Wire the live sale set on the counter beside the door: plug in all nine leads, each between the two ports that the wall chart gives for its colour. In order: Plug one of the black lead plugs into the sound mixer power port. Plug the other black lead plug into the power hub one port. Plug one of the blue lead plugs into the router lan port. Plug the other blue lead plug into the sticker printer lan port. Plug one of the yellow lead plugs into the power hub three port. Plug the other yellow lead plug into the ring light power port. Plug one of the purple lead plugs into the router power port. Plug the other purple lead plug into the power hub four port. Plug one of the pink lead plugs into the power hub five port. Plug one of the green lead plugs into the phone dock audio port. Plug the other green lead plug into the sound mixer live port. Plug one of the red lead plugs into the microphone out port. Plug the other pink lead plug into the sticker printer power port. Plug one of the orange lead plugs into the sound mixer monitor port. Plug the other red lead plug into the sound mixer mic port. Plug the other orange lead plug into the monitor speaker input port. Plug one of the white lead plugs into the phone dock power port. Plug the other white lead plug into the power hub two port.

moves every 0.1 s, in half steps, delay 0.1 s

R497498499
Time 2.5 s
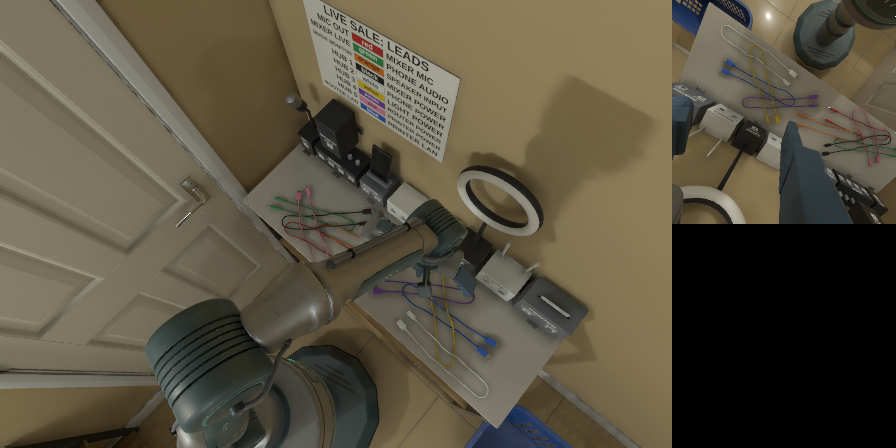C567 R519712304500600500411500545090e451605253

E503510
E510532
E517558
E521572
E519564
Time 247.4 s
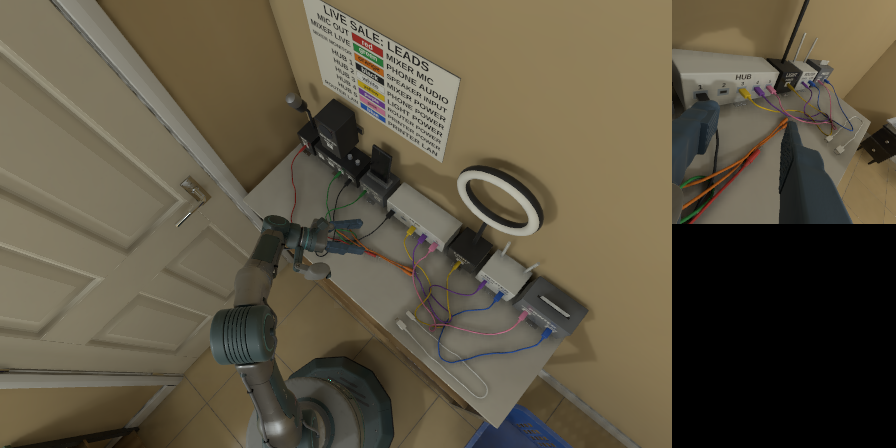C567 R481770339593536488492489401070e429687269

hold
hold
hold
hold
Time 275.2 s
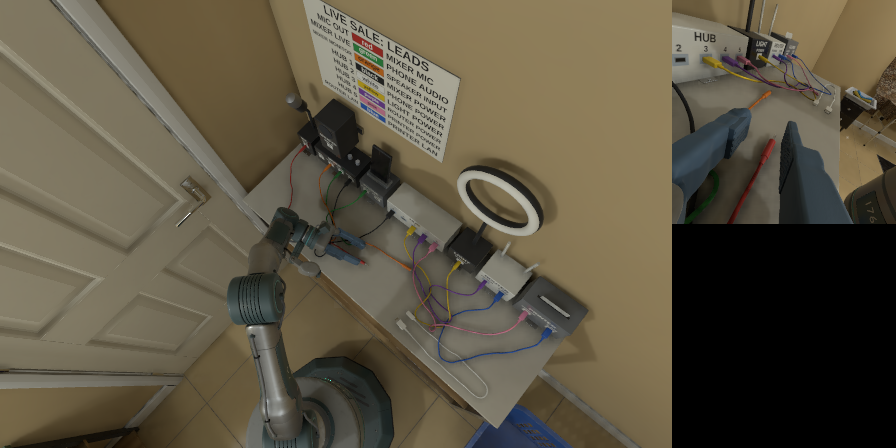C567 R479789335586532460460493408032e428705290

R503522495
R502516498500500500480
hold
R499506496
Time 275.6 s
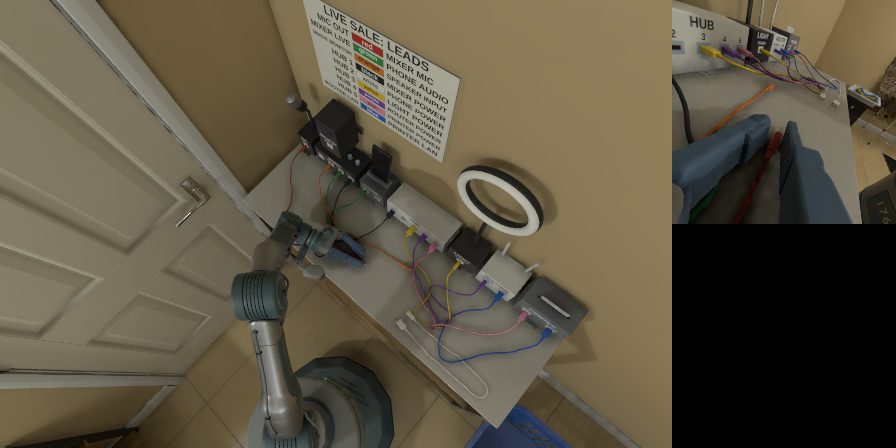C567 R480794335587531461460495408008e429707292

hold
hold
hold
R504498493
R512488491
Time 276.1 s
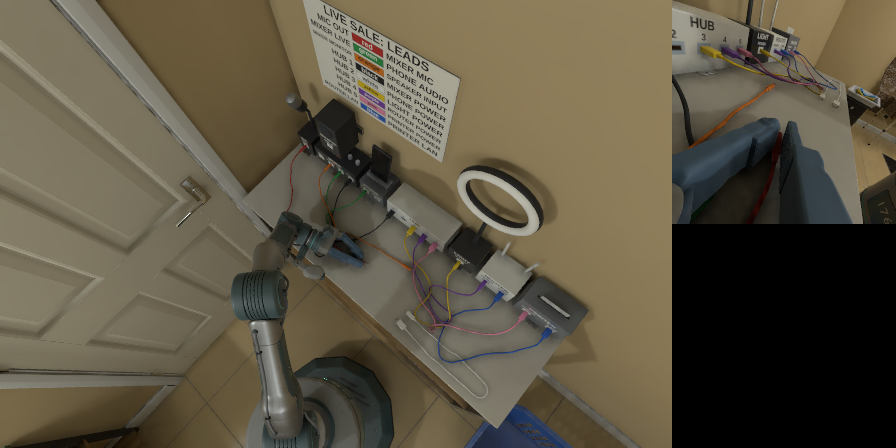C567 R480794335587531461460495408007e429708293

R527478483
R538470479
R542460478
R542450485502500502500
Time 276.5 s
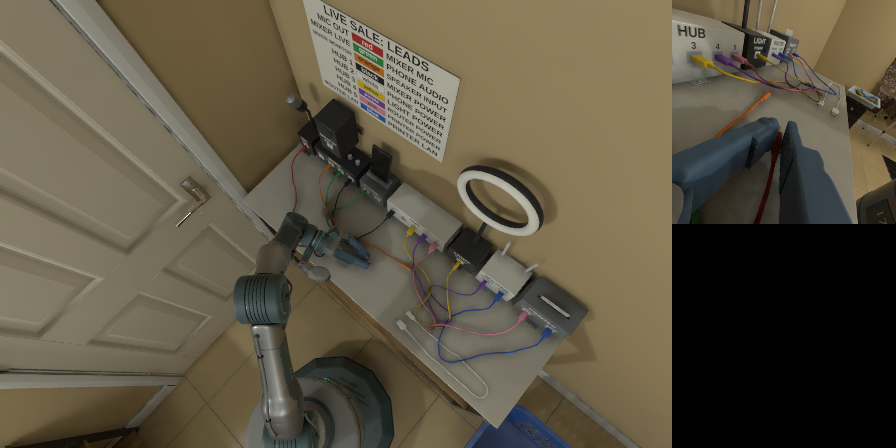C567 R486790332586532461460495408009e431704290

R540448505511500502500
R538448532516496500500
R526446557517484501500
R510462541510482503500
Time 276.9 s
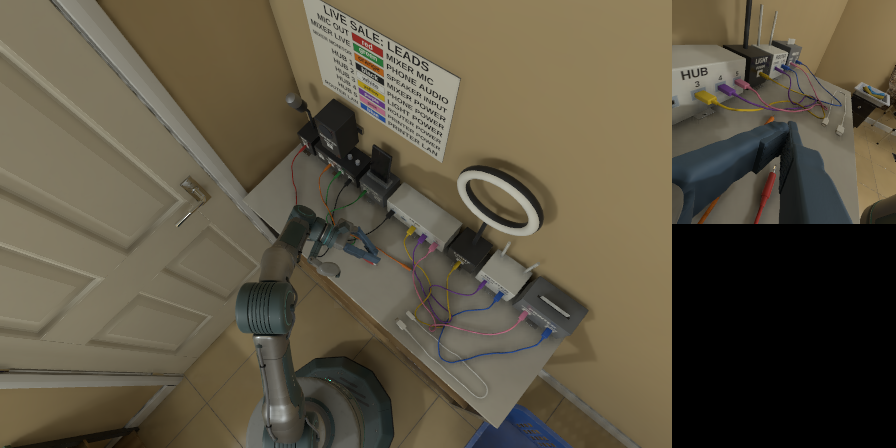C567 R494779335587535465462501407000e436698284

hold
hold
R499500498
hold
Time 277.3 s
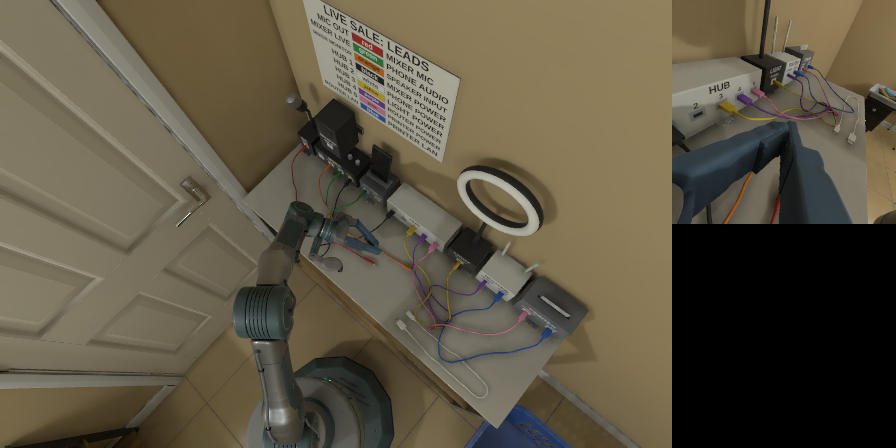C567 R495776339589537472468504405000e436696281

R494488500500500500540
R476470510500500500540
R449456523500498500540
R418458537496496501540
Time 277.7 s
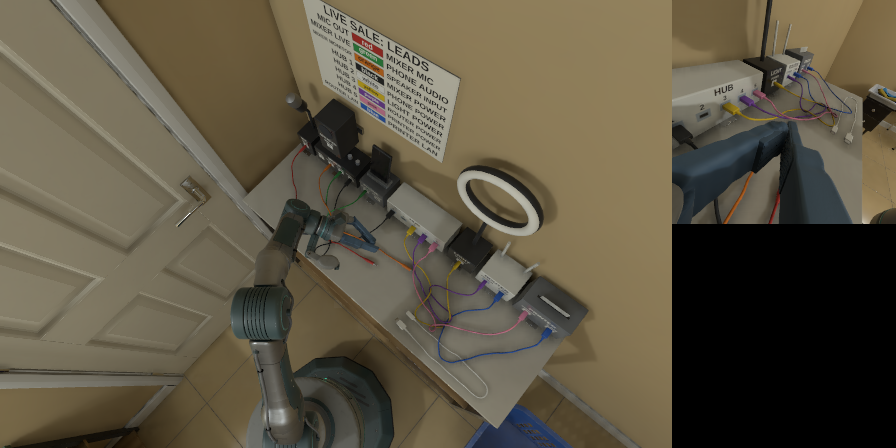C567 R491773341589537472469503405005e434696281

R398466547492494501540
R390476550492492501520
R390482551494492502500
R389488551495492503500
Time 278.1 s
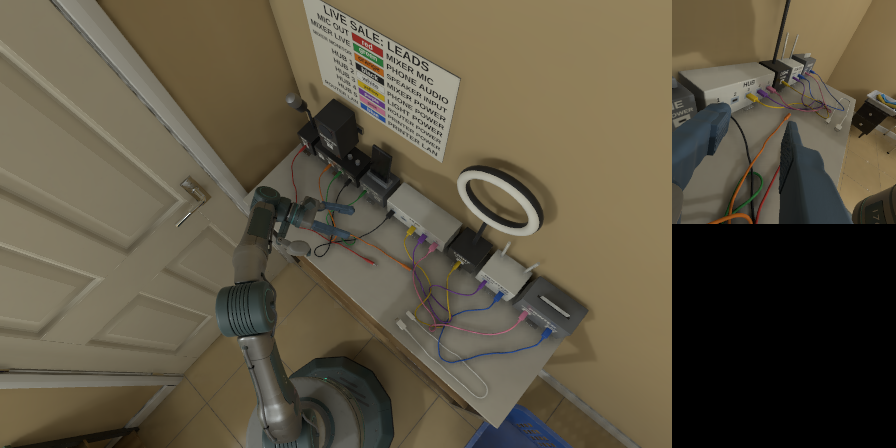C567 R470766351589537475473499404060e425698283

R388494553495492505500
R389498551497494507500
R391502550497496506500
R398508547497496506500
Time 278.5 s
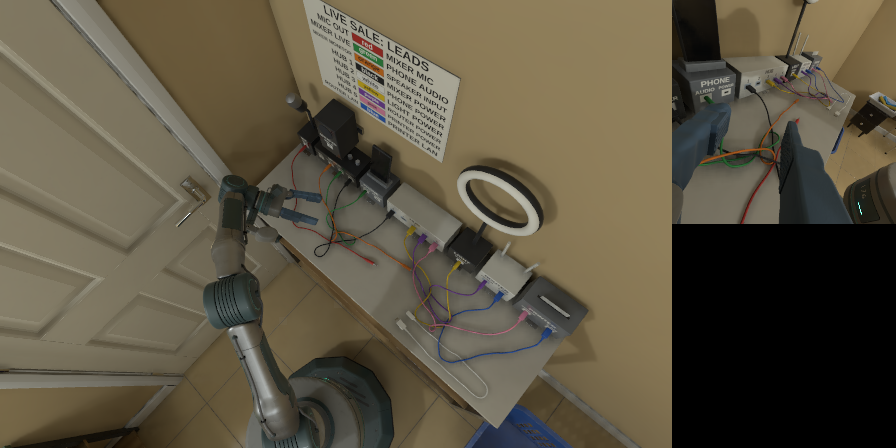C567 R446765362589540478478495403060e414707289

R414516540497498508500
R439520526496502506500
R466518513496502504500
R488510504
